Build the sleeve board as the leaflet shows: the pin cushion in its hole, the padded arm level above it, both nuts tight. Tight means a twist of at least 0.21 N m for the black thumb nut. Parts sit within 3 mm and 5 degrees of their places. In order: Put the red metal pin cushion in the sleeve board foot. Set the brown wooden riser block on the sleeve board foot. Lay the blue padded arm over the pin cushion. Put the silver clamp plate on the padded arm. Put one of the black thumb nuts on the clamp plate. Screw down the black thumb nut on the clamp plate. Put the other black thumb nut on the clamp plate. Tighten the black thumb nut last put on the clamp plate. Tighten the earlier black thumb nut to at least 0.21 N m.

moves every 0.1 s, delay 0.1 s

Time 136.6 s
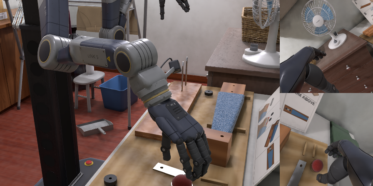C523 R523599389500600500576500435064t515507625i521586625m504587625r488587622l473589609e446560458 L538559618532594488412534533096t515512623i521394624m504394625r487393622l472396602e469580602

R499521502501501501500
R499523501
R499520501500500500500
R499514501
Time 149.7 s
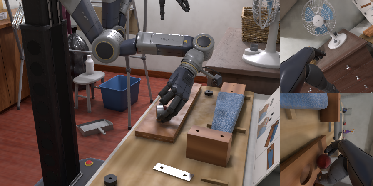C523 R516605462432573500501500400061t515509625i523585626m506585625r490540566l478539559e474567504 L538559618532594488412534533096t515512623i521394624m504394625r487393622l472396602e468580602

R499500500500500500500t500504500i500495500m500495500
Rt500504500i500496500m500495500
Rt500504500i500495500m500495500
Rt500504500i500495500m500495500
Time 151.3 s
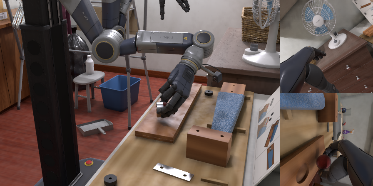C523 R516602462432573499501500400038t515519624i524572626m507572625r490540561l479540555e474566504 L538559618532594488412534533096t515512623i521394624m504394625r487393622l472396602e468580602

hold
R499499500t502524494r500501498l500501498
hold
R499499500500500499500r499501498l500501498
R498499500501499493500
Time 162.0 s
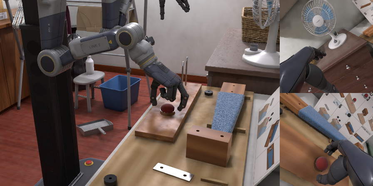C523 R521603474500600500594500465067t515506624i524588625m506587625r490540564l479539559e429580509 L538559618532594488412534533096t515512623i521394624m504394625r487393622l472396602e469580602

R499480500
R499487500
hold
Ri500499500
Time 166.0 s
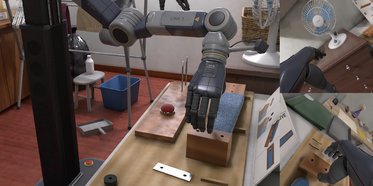C523 R543591420500600500461500408058t515511624i521583625m504584625r488584622l472586609e491549493 L538559618532594488412534533096t515512623i521394624m504394625r487393622l472396602e469580602

R500514502
R499520502
R499523501
R499519500
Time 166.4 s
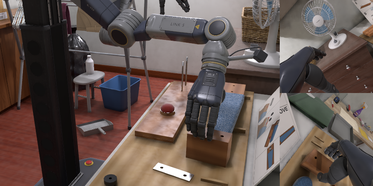C523 R543599421500600500461500408058t515511624i521583625m504584625r488584622l472586609e489551493 L538559618532594488412534533096t515512623i521394624m504394625r487393622l472396602e469580602

R499513500
R498506500
hold
R499499501
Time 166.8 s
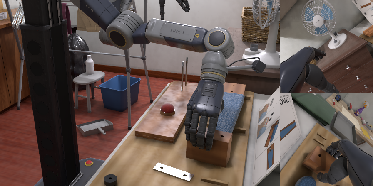C523 R543603421500600500461500408058t515511624i521583625m504584625r488584622l472586609e489551492 L538559618532594488412534533096t515512623i521394624m504394625r487393622l472396602e469580602

hold
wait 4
Rt500505500i500495500m500495500r500495500l500494500
hold
Rt500505500i500495500m500495500r500495500l500495500
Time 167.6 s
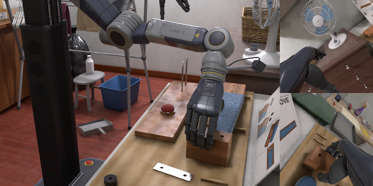C523 R543603421500600500461500408053t515513624i521581625m504581625r488581622l472583609e489551493 L538559618532594488412534533096t515512623i521394624m504394625r487393622l472396602e469580602

Rt500504500i500495500m500495500r500495500l500495500
Rt500504500i499500500m500495500r500495500l500494500
Rt500504500i500501500m499500500r500495500
R499499501t500507499i500495499m500498499r500498500
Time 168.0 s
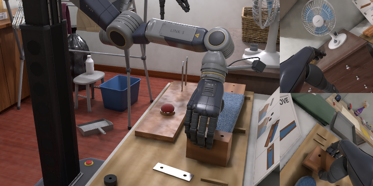C523 R543603421500600500461500408046t515516624i521578626m504577625r488576622l472577609e489551492 L538559618532594488412534533096t515512623i521394624m504394625r487393622l472396602e469580602

Rt502525494i500485498m500493498r500496499
Rt504540486i500477495m501488497r500494498
Rt504544483i499476494m500487496r500493498
Rt504544482i499474493m500485496l500498500
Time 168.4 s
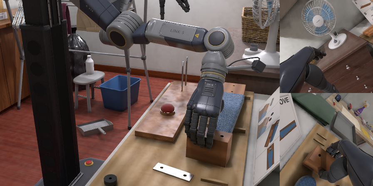C523 R543603421500600500461500408042t516519624i521577625m504576625r487575622l472575609e489551493 L538559618532594488412534533096t515512623i521394624m504394625r487393622l472396602e469580602

Rl500497500
Ri500473493m501485496
R499497500t503544482l501497500
R499488500
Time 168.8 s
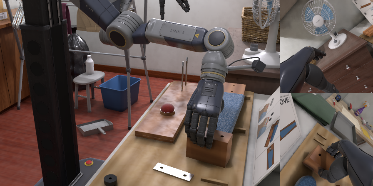C523 R543603421500600500461500408041t517520624i520577625m504576625r487574621l472573609e489551493 L538559618532594488412534533096t515512623i521394624m504394625r487393622l472396602e469580602

R499476502
R499464509500497500500
R498458520500493500500
R498464537500484500500t501544482r501494499l500498500e492514531
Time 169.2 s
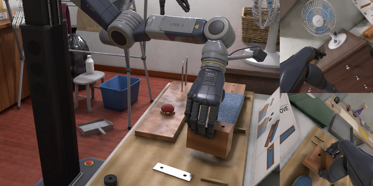C523 R543594422500600500463500407041t517520624i521577625m504575625r487574621l473572609e489551495 L538559618532594488412534533096t515512623i521394624m504394625r487393622l472396602e469580602

R498473552500475500500
R497479559500472501500
R497480559500472501500
R497482559501472500500
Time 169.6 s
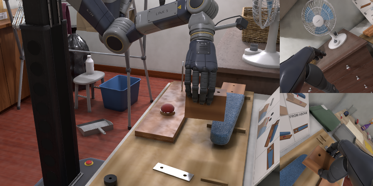C523 R542581442500600500494500400041t517519624i521576625m504575625r487574621l472572609e482560509 L538559618532594488412534533096t515512623i521394624m504394625r487393622l472396602e468580602

R498483559501472500500
R498482559500472500500t500544481
R498482560500472500500
R497482560501473501500
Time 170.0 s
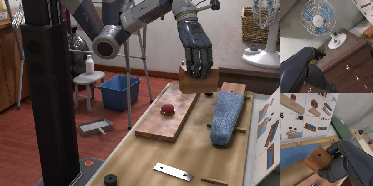C523 R542574468500600499535499406041t517519624i521576625m504575625r487574621l472572609e472567517 L538559618532594488412534533096t515512623i521394624m504394625r487393622l472396602e468580602

R497482560501473501500
R498482559501472500500
R498482559501472500500
R498482559500472500500
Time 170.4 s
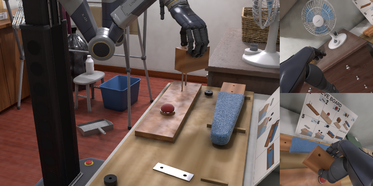C523 R541566494500600500570500429041t516519624i521576625m504575625r487574621l472572609e467569522 L538559618532594488412534533096t515512623i521394624m504394625r487393622l472396602e468580602

R498483558500473500500t500544482m501486496
R498492550501476500500e498498511
R498503539501480500500e493502508
R498512523501489500500
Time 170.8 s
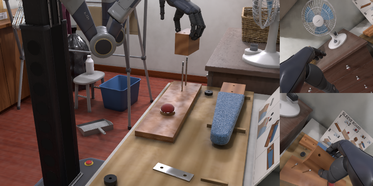C523 R540561521500600499594500465041t516519624i521576625m504575625r487574621l472572609e465569527 L538559618532594488412534533096t515512623i521394624m504394625r487393622l472396602e469580602

R499515509
R499511501
R499503499500500500500
hold
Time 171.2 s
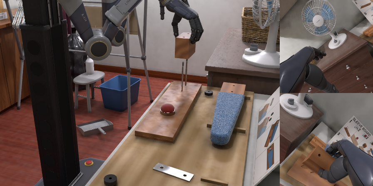C523 R540566525500600500596500471041t516519624i521576625m504575625r487574621l472572609e462571526 L538559618532594488412534533096t515512623i521394624m504394625r487393622l472396602e469580602

Rt499545481l500498500
hold
R499502499501499500500
R499505498502498500500
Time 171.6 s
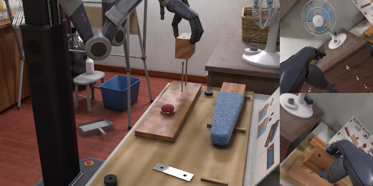C523 R540566525500600500596500471041t515519624i521576625m504575625r487574622l472573609e462571526 L538559618532594488412534533096t515512623i521394624m504394625r487393622l472396602e469580602

R499507497
R499506498501499499500
R498505499
R498504499
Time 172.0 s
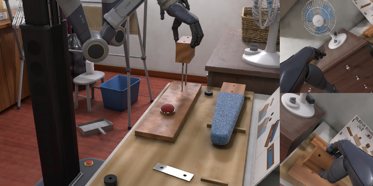C523 R540570524500600502596501473041t515519624i521576625m504575625r487574622l472573609e459572524 L538559618532594488412534533096t515512623i521394624m504394625r487393622l472396602e469580602

R499503500
R499503500
R499502499
hold
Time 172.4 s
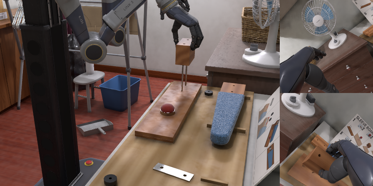C523 R540572524500600502596501473041t515519624i521576625m504575625r487574622l472573609e458573524 L538559618532594488412534533096t515512623i521394624m504394625r487393622l472396602e469580602

hold
hold
R498509500
R498520500
R498527500
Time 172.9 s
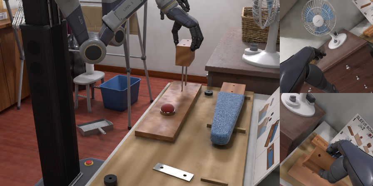C523 R540573524500600502596500473041t515519624i521576625m504575625r487574622l472573609e457573523 L538559618532594488412534533096t515512623i521394624m504394625r487393622l472396602e469580602

R499530500
R499531499
R499529499
R499522500t502545482l500497500
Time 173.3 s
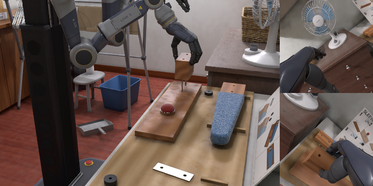C523 R540587524500600502596501473041t514519624i521576625m504575625r487574622l472573609e449577519 L538559618532594488412534533096t515512623i521394624m504394625r487393622l472396602e469580602

R498514500
R498509500
R499508500
R499508500
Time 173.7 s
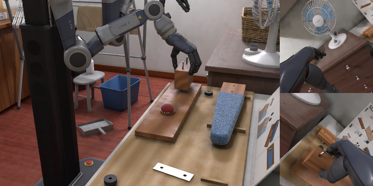C523 R540595524500600502596501473041t515519624i521576625m504575625r487574622l472573609e445578517 L538559618532594488412534533096t515512623i521394624m504394625r487393622l472396602e469580602

R499507499
hold
R499500500
hold
